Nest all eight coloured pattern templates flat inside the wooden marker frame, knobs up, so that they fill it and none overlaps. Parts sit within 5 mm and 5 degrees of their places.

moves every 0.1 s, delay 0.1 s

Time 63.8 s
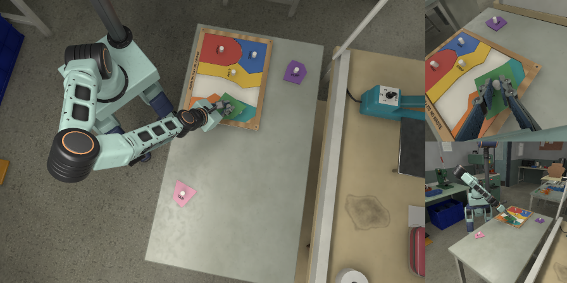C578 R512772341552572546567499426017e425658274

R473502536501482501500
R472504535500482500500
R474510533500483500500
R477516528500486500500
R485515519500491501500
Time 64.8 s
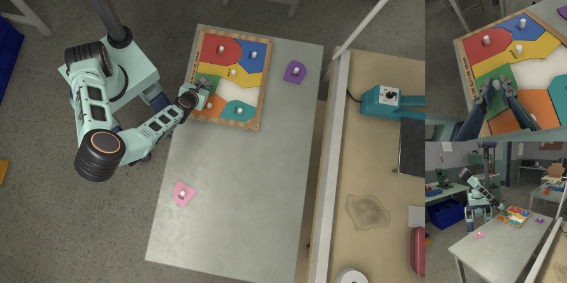C578 R493779366527572564592500461017e437663275

R500503500
R500504500
R500505500
R500505500
R500505500
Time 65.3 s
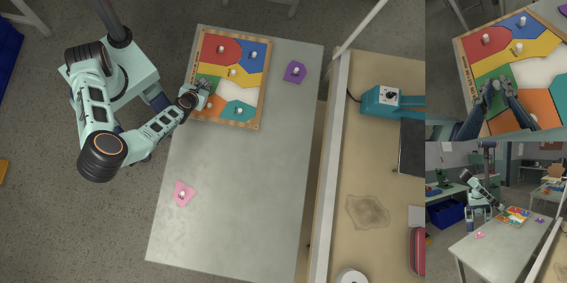C578 R493781366527572564592500461017e439665274

R499504500
R499503500
R499502501
hold
hold
R499501500500500500511
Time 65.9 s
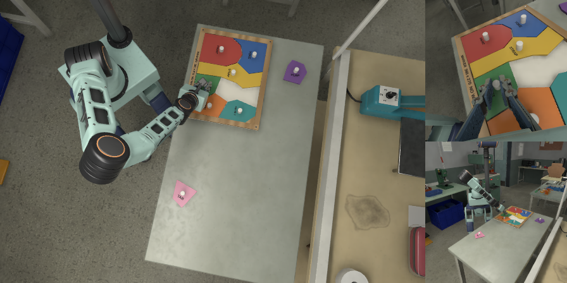C578 R493782366527572564592500461017e439667274

hold
hold
hold
R500497501500500500511
R500492501
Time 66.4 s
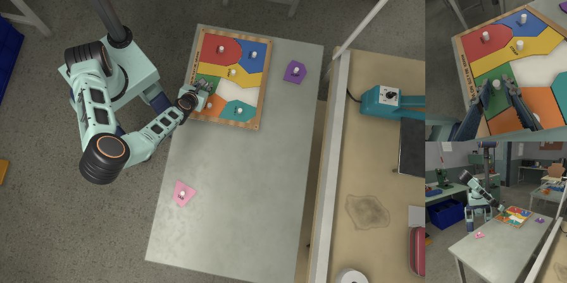C578 R492782366527572564592500461030e439667274

R500485497
R499479490500502500500
R497480479500505500500
R495488466500509500500
R493494455500511500500e448497493
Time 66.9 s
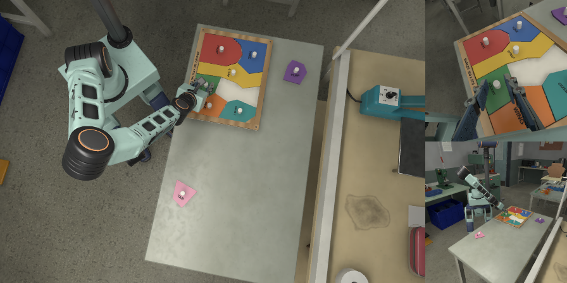C578 R492774362530572563591500458039e430659276

R493498449500512500500e446500494
R492500448500513500500e451500498
R491501447500513500500e455499502
R490501447500513500500e458499504
R491501447500513500500e461500506
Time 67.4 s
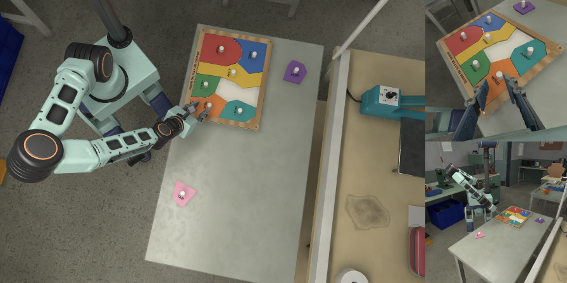C578 R487773332545572553577500436039e398657274

R490500449500513500500e465500507
R490500449499514501500e469499509
R489500448499514501500e472500509
R489501448500513500500e475502508
R488501448500513500500e478503507
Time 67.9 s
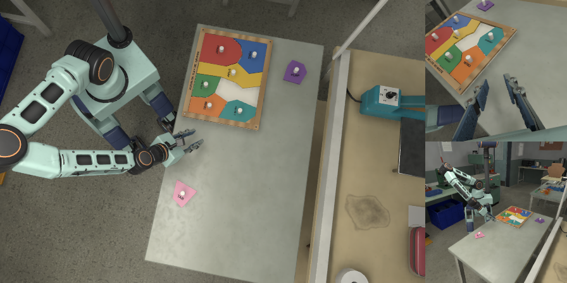C578 R481773303557572540558500418039e381658279

R488500449500514500500
R487500448499514500500
R486500449499513500500
R486501450500513500500
R486503451500513500500
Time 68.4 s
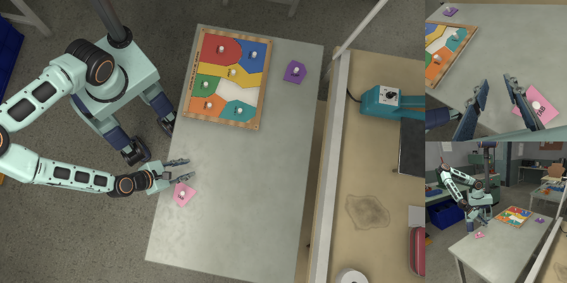C578 R475773278564572526538500408039e373659281

R488504460499511500500
R492504473499508501500
R496504485500505501500
R499502494500502500500
hold
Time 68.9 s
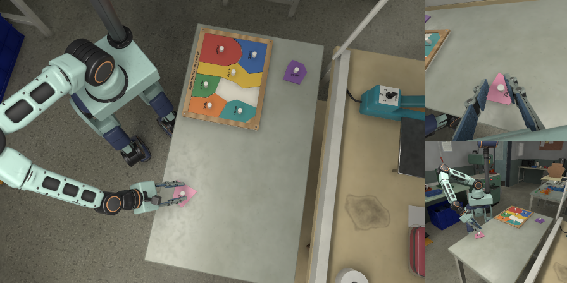C578 R469775259567573515521500402039e370662281

hold
hold
R501503500
R501507499
R501514498
